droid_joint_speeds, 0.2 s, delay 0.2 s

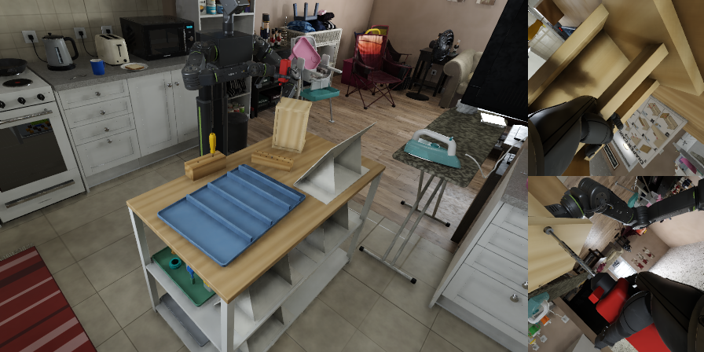R joints 76 49 -73 115 79 -17 -88, 556 -18 1191, 90 43 -7, -44 89 -12, 30, tips 11 0 106, 24 46 100, 4 38 100, -12 40 99, -24 49 90. L joints 51 32 -88 94 -44 -47 12, 618 71 935, 95 31 0, -30 94 13, 0, tips 17 -64 75, 20 -49 101, 5 -30 74, -9 -21 60, -24 -89 85. Torso joints 770. Base. Camera 1511 -1262 1646, -54 62 -57, 72 69 7

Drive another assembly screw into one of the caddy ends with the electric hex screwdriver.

[0.00, -0.01, 0.01, 0.00, -0.01, -0.01, 0.00, 0.82, 0.000, 0.000, 0.000, 0.000, 0.000, 0.000, 0.000, 0.000, 0.000, 0.000, 0.000, 0.000, 0.000, 0.000, 0.000, 0.00, 0.00, 0.00, 0.00, -0.01, 0.00, 0.00, 1.00, 0.000, 0.000, 0.000, 0.000, 0.000, 0.000, 0.000, 0.000, 0.000, 0.000, 0.000, 0.000, 0.000, 0.000, 0.000, 0.001, 0.000, 0.000, 0.00]
